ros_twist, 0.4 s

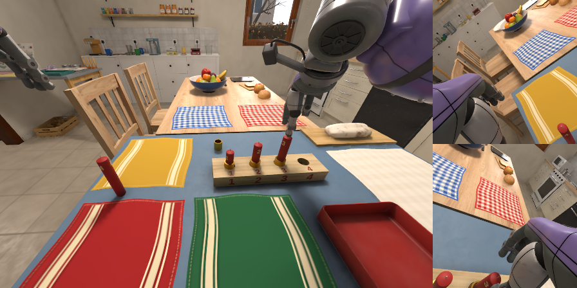R 557 -202 159, -1 -2 -100, 92 -40 0, 42, tips 15 18 125, 24 75 126, 6 75 126, -10 40 66. L 485 302 267, 0 0 -100, -100 0 0, 96, tips 15 12 123, 21 -106 124, 4 -106 125, -13 -107 122. Base. Camera 236 -4 333, 82 -4 -57, -5 -100 0

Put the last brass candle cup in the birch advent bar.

right_twist: {linear: {x: 0.094, y: 0.127, z: 0.017}, angular: {x: 0.01, y: 0.00, z: 0.32}}
right_gripper: {position: 0.042}
right_thumb: {thumb_x: 0.000, thumb_y: 0.000, thumb_z: 0.000}
right_index: {index_x: 0.000, index_y: 0.000, index_z: 0.000}
right_middle: {middle_x: 0.000, middle_y: 0.000, middle_z: 0.000}
right_ring: {ring_x: 0.000, ring_y: 0.000, ring_z: 0.000}
left_twist: {linear: {x: 0.000, y: 0.000, z: 0.000}, angular: {x: 0.00, y: 0.00, z: 0.00}}
left_gripper: {position: 0.096}
left_thumb: {thumb_x: 0.000, thumb_y: 0.000, thumb_z: 0.000}
left_index: {index_x: 0.000, index_y: 0.000, index_z: 0.000}
left_middle: {middle_x: 0.000, middle_y: 0.000, middle_z: 0.000}
left_ring: {ring_x: 0.000, ring_y: 0.000, ring_z: 0.000}
cmd_vel: {linear: {x: 0.000, y: 0.000}, angular: {z: 0.000}}
